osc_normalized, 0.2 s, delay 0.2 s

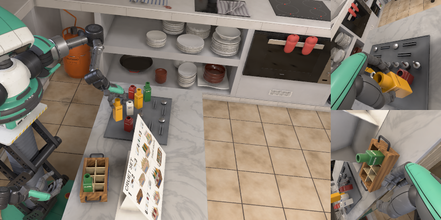R 323 -194 139, -2 100 -7, 68 -4 -74, 30, tips 15 24 125, 21 70 125, 4 69 125, -12 70 122, -28 72 109. L 389 260 206, 0 1 -100, -64 -77 -1, 32, tips 15 -23 124, 23 -70 126, 6 -70 125, -10 -43 56, -22 -41 51. Base. Camera 917 -818 1232, -19 73 -66, 94 32 9

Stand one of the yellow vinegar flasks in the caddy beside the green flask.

[0.000, 0.000, 0.000, 0.000, 0.000, 0.000, 0.37, 0.000, 0.000, 0.000, 0.000, 0.000, 0.000, 0.000, 0.000, 0.000, 0.000, 0.000, 0.000, 0.000, 0.000, 0.000, 0.026, -0.300, 0.002, 0.004, 0.001, -0.095, 0.63, 0.000, 0.000, 0.000, 0.000, 0.000, 0.000, 0.000, 0.000, 0.000, 0.000, 0.000, 0.000, 0.000, 0.000, 0.000, 0.000, 0.000, 0.000]
